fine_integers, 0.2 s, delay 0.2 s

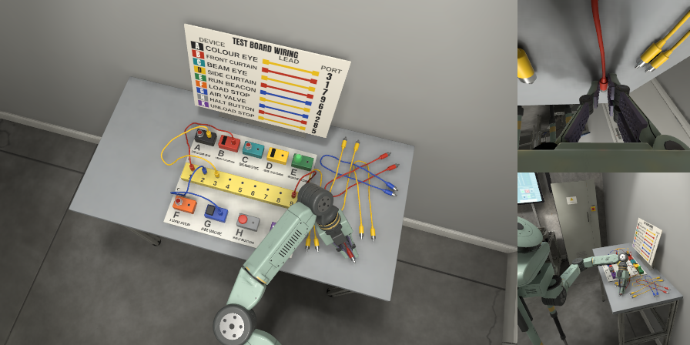R 643 136 883, -19 -60 -78, 73 -62 31, 13. Base. Camera 385 297 2020, 31 15 -94, 41 -91 -1
64316,13633,88329,23670,9558,-5717,1284,0,0,0

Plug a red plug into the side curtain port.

64752,15779,92823,23665,9556,-5706,814,1,13,1
